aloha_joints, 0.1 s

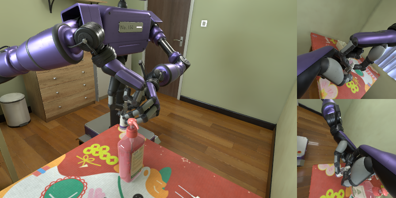R joints 20 71 -2 118 91 -81 -23, 593 -540 174, -3 -8 -100, 60 79 -8, 8, tips 26 58 195, 31 104 198, 11 79 110, -18 75 98, -39 73 89. L joints 64 -9 -85 81 17 -30 119, 590 -537 145, -26 -88 -39, -96 28 0, 29, tips 26 -53 217, 42 -107 218, 11 -110 219, -18 -75 98, -39 -73 89. Torso joints 399. Camera 1062 -1044 553, -51 75 -42, 81 59 6
[1.112, -0.161, -1.484, 1.407, 0.290, -0.519, 2.084, 0.17, 0.026, -0.053, 0.217, 0.042, -0.107, 0.218, 0.011, -0.110, 0.219, -0.018, -0.075, 0.098, -0.039, -0.073, 0.089, 0.354, 1.241, -0.027, 2.054, 1.594, -1.408, -0.410, 0.05, 0.026, 0.058, 0.195, 0.031, 0.104, 0.198, 0.011, 0.079, 0.110, -0.018, 0.075, 0.098, -0.039, 0.073, 0.089, 0.399]

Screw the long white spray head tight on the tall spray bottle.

[1.111, -0.161, -1.483, 1.409, 0.288, -0.521, 2.085, 0.09, 0.029, -0.081, 0.209, 0.040, -0.096, 0.215, 0.010, -0.097, 0.214, -0.018, -0.076, 0.098, -0.038, -0.072, 0.090, 0.354, 1.242, -0.027, 2.055, 1.592, -1.408, -0.408, 0.09, 0.028, 0.051, 0.197, 0.030, 0.112, 0.198, 0.011, 0.077, 0.116, -0.018, 0.072, 0.102, -0.038, 0.071, 0.092, 0.399]
